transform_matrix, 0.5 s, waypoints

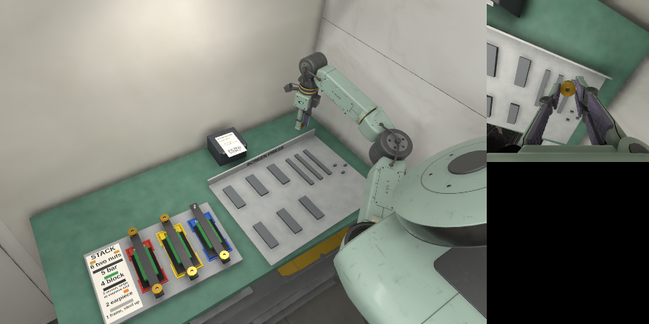R 782 -271 158, 1 0 -100, 42 -91 0, 26. Base. Camera 62 479 1021, 56 -39 -73, -53 -84 4
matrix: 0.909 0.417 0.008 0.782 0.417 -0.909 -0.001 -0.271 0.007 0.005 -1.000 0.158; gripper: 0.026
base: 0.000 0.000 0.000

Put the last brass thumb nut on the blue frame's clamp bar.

matrix: 0.447 0.895 0.002 0.770 0.895 -0.447 -0.001 -0.176 0.000 0.002 -1.000 0.164; gripper: 0.024
